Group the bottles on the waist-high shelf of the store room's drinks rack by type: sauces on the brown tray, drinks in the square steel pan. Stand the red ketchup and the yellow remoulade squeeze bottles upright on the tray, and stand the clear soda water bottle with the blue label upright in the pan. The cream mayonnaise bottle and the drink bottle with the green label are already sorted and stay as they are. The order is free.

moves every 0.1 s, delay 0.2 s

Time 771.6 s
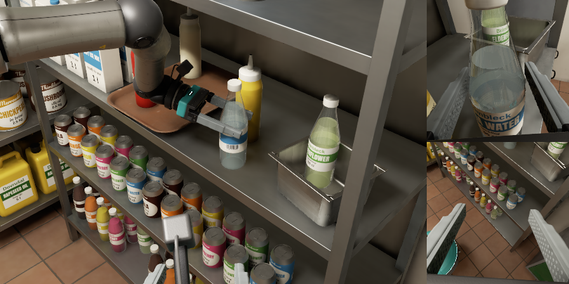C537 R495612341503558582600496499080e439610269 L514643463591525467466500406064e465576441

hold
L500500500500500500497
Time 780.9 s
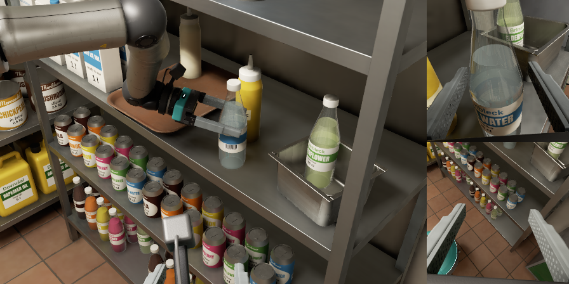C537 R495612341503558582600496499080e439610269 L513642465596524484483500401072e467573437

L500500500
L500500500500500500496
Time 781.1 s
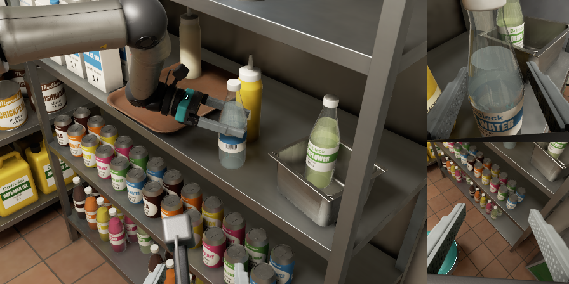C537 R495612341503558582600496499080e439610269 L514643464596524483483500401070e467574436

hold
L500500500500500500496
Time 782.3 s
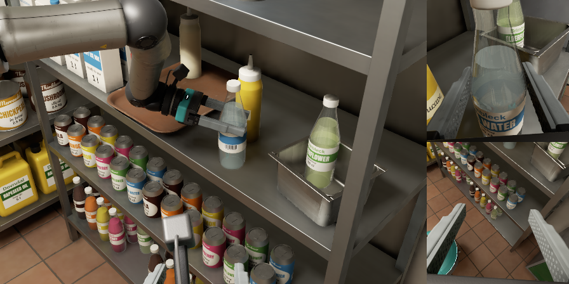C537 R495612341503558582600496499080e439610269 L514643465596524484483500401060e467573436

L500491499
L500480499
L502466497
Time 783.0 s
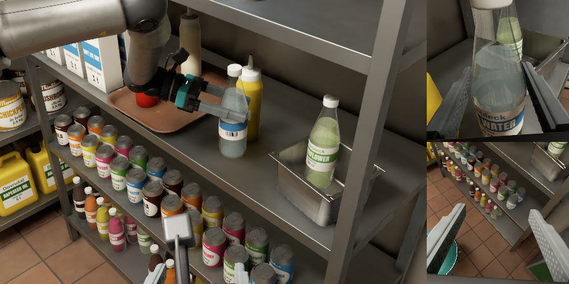C537 R495612341503558582600496499080e439610269 L515629462596524484483499401060e468558431

L520471460501499500500
L524483458e501488451
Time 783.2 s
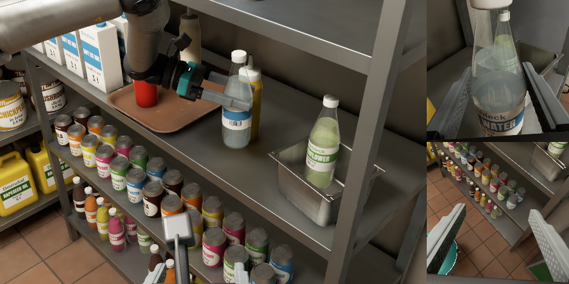C537 R495612341503558582600496499080e439610269 L517620456596524484483500401060e468550423

L528494456e504506446
L533503458499502500500e503511457
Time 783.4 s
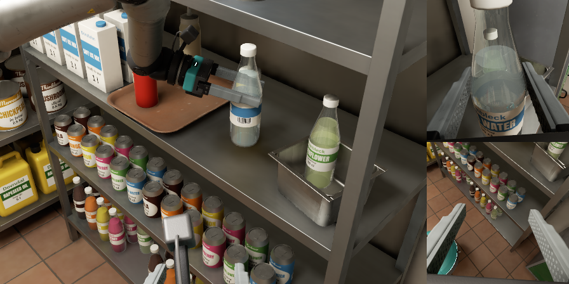C537 R495612341503558582600496499080e439610269 L522615447596525485484500401060e468546412

L538504462499503499500e501510473
L542503470499504500500e500507485
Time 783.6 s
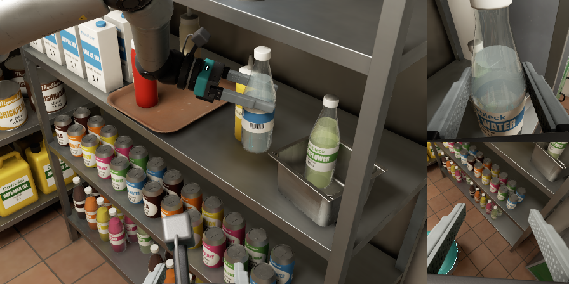C537 R495612341503558582600496499080e439610269 L529614438596525484484501401060e469549402

L545501475500505500500e502509496
L544498482500506500500
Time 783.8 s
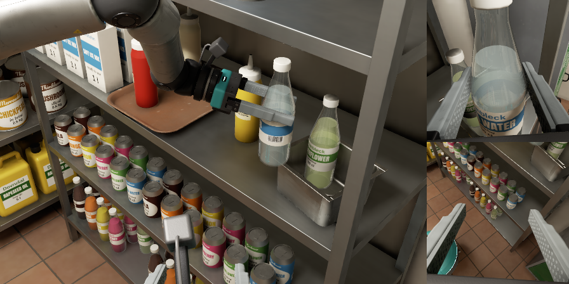C537 R495612341503558582600496499080e439610269 L538616431595524481481500402060e469551399

L538497489500506500500
L528498496500505500500
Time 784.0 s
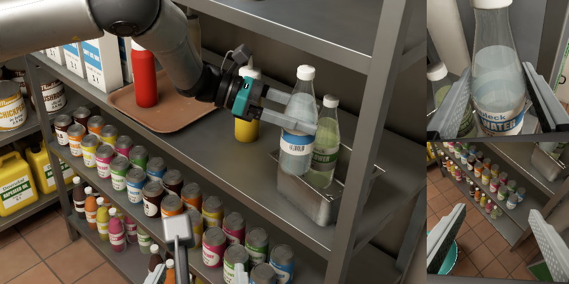C537 R495612341503558582600496499080e439610269 L548616426594524478477500403060e470553399

L519498499501503500500
L509498501501501500500
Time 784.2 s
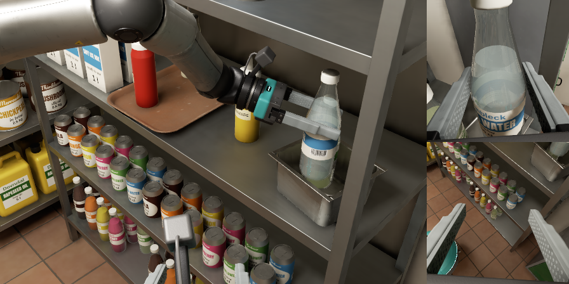C537 R495612341503558582600496499080e439610269 L556616424593524473472500404060e471556401

hold
L499499501
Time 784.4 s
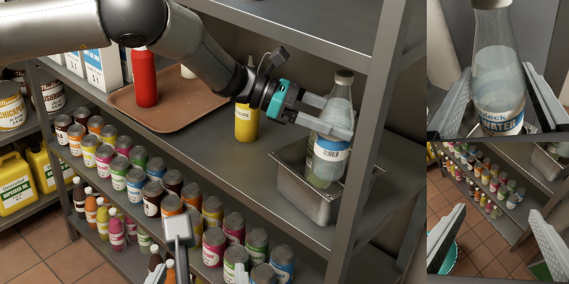C537 R495612341503558582600496499080e439610269 L559616424593524472471500404060e471557401

hold
hold
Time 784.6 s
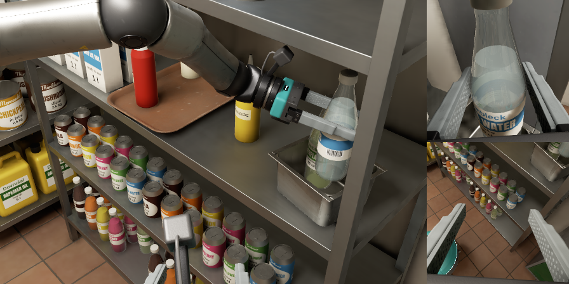C537 R495612341503558582600496499080e439610269 L560616424593525472471500404060e471557402

hold
L501506503
L501516505
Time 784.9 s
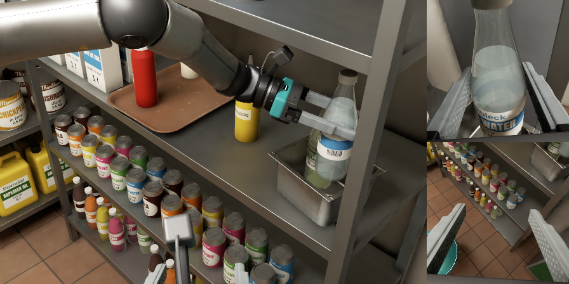C537 R495612341503558582600496499080e439610269 L560616424593525472471500404060e471557402

L501528504e505528503
L500535501
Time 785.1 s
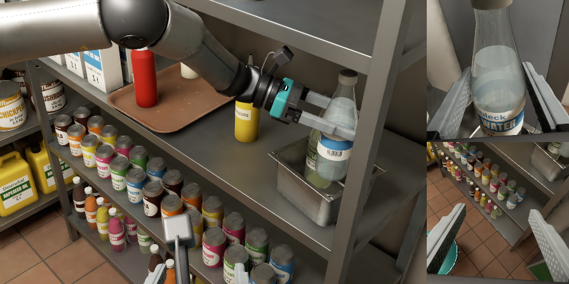C537 R495612341503558582600496499080e439610269 L560618425593525472471500404060e472560403

L499538498
L499535500
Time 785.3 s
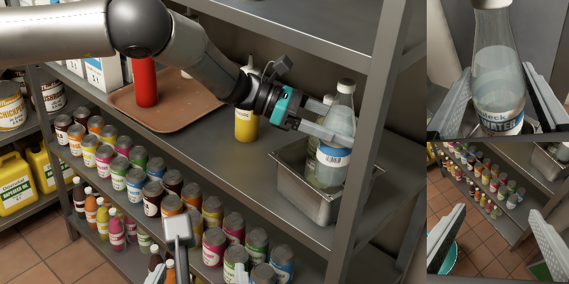C537 R495612341503558582600496499080e439610269 L560625426593525472471500404060e473567403

L499529500
L499522501499500500500
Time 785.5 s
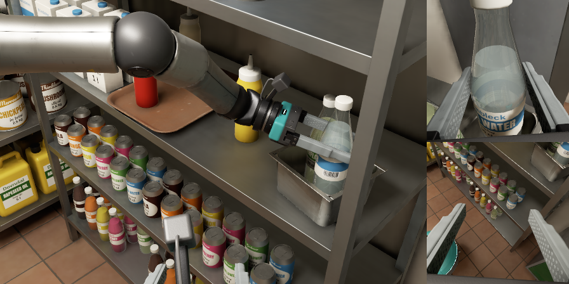C537 R495612341503558582600496499080e439610269 L560631425593524472471500404060e473571404

L499514500
L499508500
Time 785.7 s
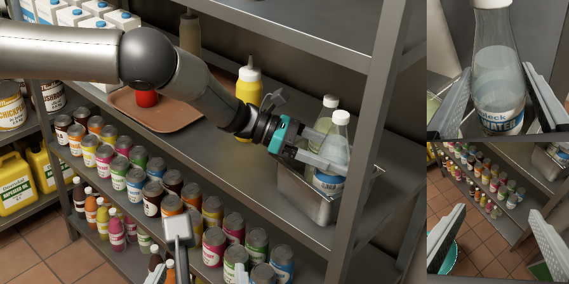C537 R495612341503558582600496499080e439610269 L560639426593524472471500404060e473579406

hold
hold
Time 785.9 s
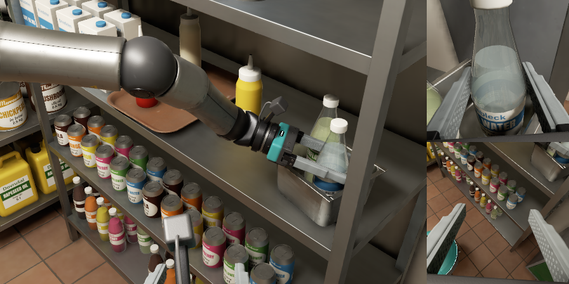C537 R495612341503558582600496499080e439610269 L560642426593524471471500404060e472580407

hold
L499501500
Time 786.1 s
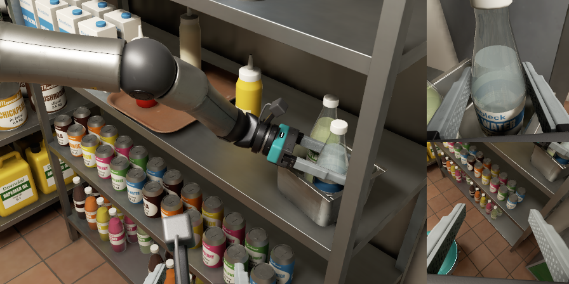C537 R495612341503558582600496499080e439610269 L560642426593524472471500404060e472580407

L499501500501500501510
L499501500501500501504
L499500500500500500500
L497492501
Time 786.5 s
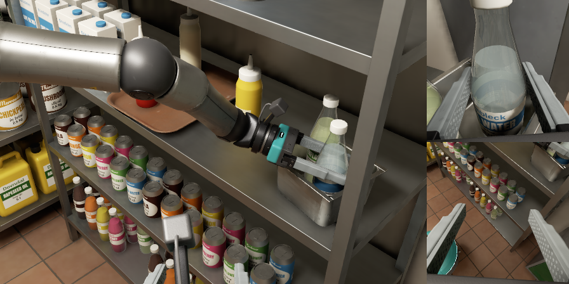C537 R495612341503558582600496499080e439610269 L560642426593524472471500404060e472580407

L493482503
Re500500500 L487469504e501468493
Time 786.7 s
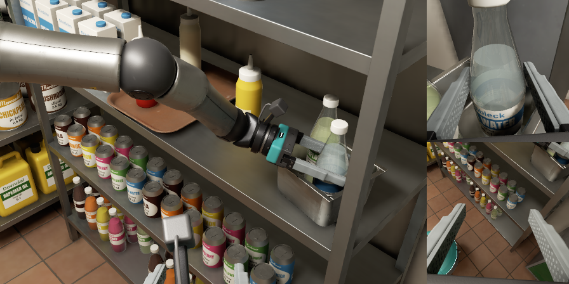C537 R495612341503558582600496499080e439610269 L560642426593524472471500404064e472580406

L482460506500499501500e499459491
L475460511500497503500
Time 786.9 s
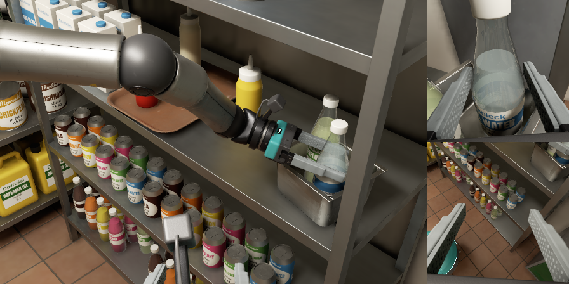C537 R495612341503558582600496499080e439610269 L558637426593524472471500404064e473573405

L470466515499495505516
L466480522499491507500
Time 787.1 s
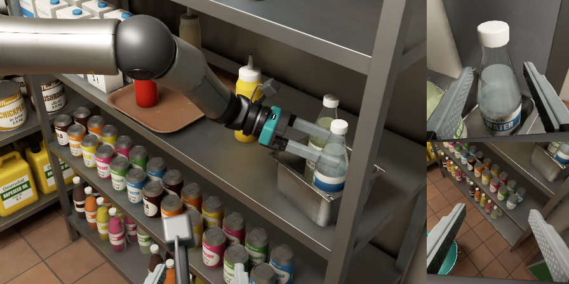C537 R495612341503558582600496499080e439610269 L553628428593525473472499404064e472564402

L464494528498488509500
L464504536498486510500e496483503
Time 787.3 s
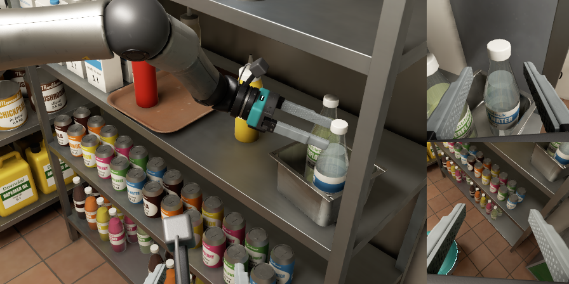C537 R495612341503558582600496499080e439610269 L546621431593529477477497403073e471557399

L467510541499486510500e498488509
L469514547500485510500e500494513
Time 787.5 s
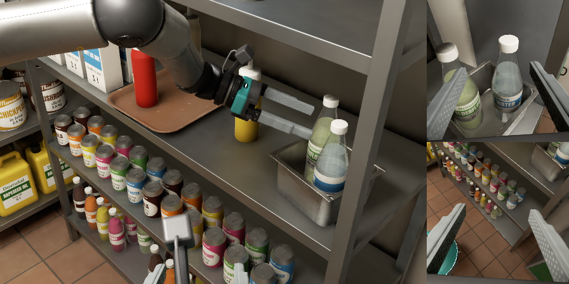C537 R495612341503558582600496499080e439610269 L540621436593533484484495401080e470554399

L471515548500485509500e501498514
L472515549500484509500e502502514
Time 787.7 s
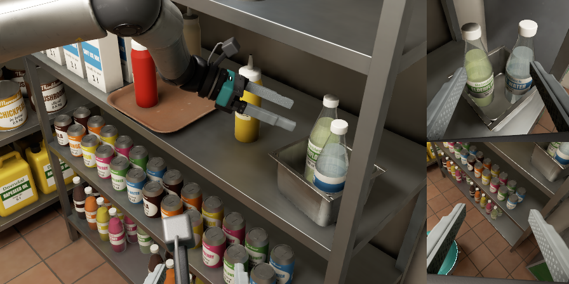C537 R495612341503558582600496499080e439610269 L532623444591540493495493400080e469552401

L471516549500483508500e502503515
L471515548501483508500e501503516
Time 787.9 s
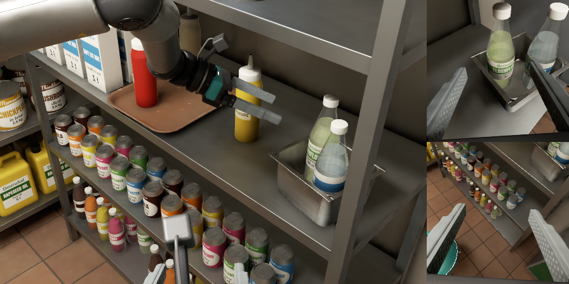C537 R495612341503558582600496499080e439610269 L524627456588547505510493401080e470552405

L470515546502483508500e501505514
L472514540502485507500e501506512
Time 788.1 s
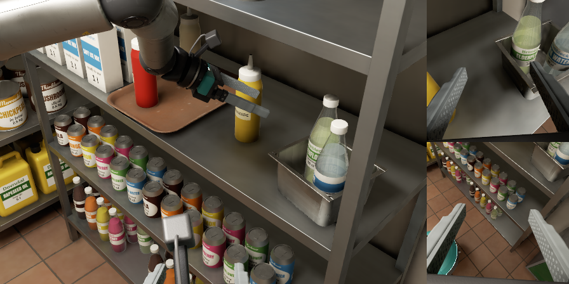C537 R495612341503558582600496499080e439610269 L519629464585551513519494402080e470552407

L476513533501486505500
L483511525501489504500
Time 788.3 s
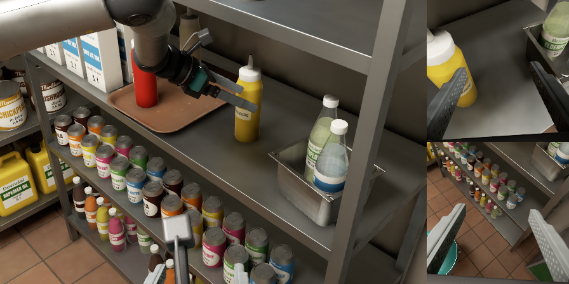C537 R495612341503558582600496499080e439610269 L513633474579556524532496405080e470553410

L489507516501493502500
L495503508501497501500
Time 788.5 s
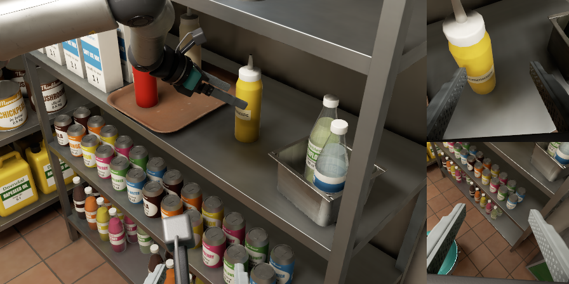C537 R495612341503558582600496499080e439610269 L507635481574559532541498409080e470554413

hold
hold
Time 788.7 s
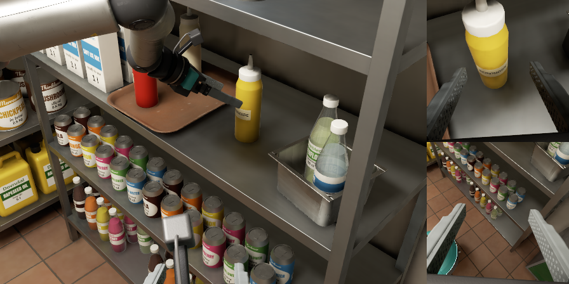C537 R495612341503558582600496499080e439610269 L504637485571560537546500411080e471556413

hold
L507504503
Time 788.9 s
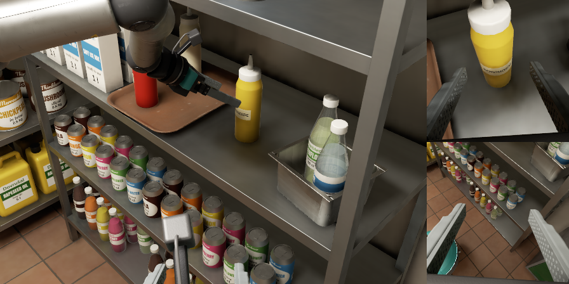C537 R495612341503558582600496499080e439610269 L504637486570560538547500412080e471556414

L515509508
L523515513e501512514
